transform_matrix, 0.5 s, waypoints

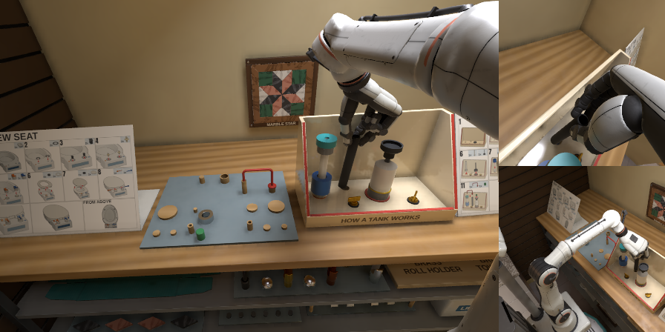R 597 -67 207, 14 6 -99, 31 -95 -1, 13, tips 21 49 176, 34 81 177, 8 85 177, -14 61 79, -31 60 72. Base. Camera -14 215 531, 84 1 -54, -2 -100 -5
matrix: 0.940 0.309 0.143 0.597 0.304 -0.951 0.059 -0.067 0.154 -0.012 -0.988 0.207; gripper: 0.013; thumb: 0.021 0.049 0.176; index: 0.034 0.081 0.177; middle: 0.008 0.085 0.177; ring: -0.014 0.061 0.079; little: -0.031 0.060 0.072
base: 0.000 0.000 0.000

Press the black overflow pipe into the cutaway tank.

matrix: 0.941 0.309 0.140 0.599 0.303 -0.951 0.062 -0.065 0.152 -0.016 -0.988 0.207; gripper: 0.000; thumb: 0.025 0.084 0.161; index: 0.030 0.062 0.169; middle: 0.007 0.064 0.167; ring: -0.014 0.062 0.078
